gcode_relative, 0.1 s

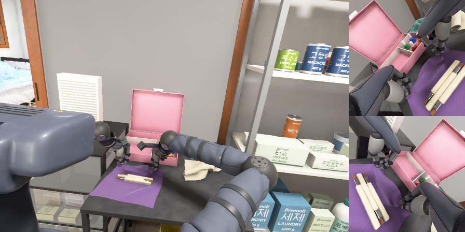R 585 -205 38, 4 1 -100, 97 24 4, 0, tips 17 41 126, 27 49 125, 7 50 126, -10 43 56, -22 42 51. L 614 -55 39, 4 -2 -100, -86 50 -4, 0, tips 16 -43 123, 25 -53 125, 3 -48 122, -10 -43 56, -22 -41 51. Base. Camera -154 -187 545, 94 -10 -33, -7 -99 9

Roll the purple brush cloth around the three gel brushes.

T1 G91 G1 X-1.8 Y0.1 Z1.3 A0.7 B-0.5 C0.0 S0.1
T2 G91 G1 X-1.6 Y-0.4 Z1.8 A-0.5 B-0.4 C0.0 S0.1
